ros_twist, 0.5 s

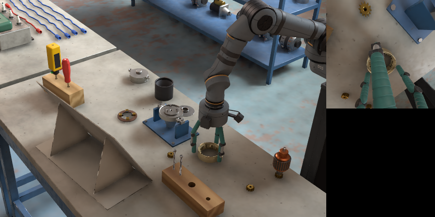R 585 -120 825, 0 0 -100, -12 -99 0, 98. Base. Camera 1571 839 1953, -51 -64 -57, -79 61 2

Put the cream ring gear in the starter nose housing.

twist: {linear: {x: 0.000, y: 0.000, z: 0.000}, angular: {x: 0.00, y: 0.00, z: 0.00}}
gripper: {position: 0.077}
cmd_vel: {linear: {x: 0.000, y: 0.000}, angular: {z: 0.000}}
